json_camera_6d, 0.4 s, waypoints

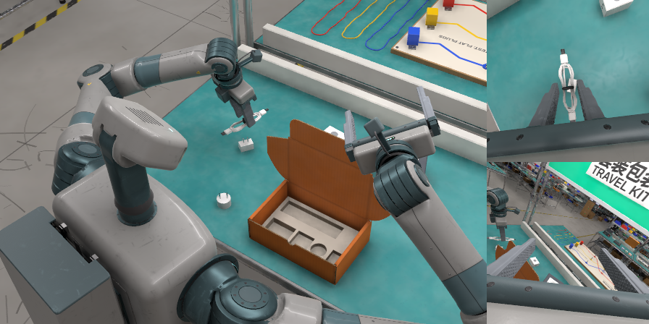R 267 -104 1262, 8 -56 83, 91 -30 -29, 128. L 5 -122 1824, 22 52 83, 60 59 -53, 37. Base. Camera 1317, -5 -71 -71
{"right": {"position": [0.267, -0.104, 1.262], "rotation": [-0.408, -0.773, -0.486, 0.910, -0.300, -0.287], "gripper": 0.128}, "left": {"position": [0.005, -0.122, 1.824], "rotation": [0.765, -0.619, 0.179, 0.604, 0.593, -0.532], "gripper": 0.037}, "base": [0.000, 0.000, 0.000]}

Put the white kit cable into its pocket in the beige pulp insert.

{"right": {"position": [0.268, -0.104, 1.262], "rotation": [-0.408, -0.773, -0.486, 0.910, -0.300, -0.288], "gripper": 0.128}, "left": {"position": [-0.030, -0.074, 1.748], "rotation": [0.945, -0.295, -0.143, 0.149, 0.775, -0.614], "gripper": 0.026}, "base": [0.000, 0.000, 0.000]}
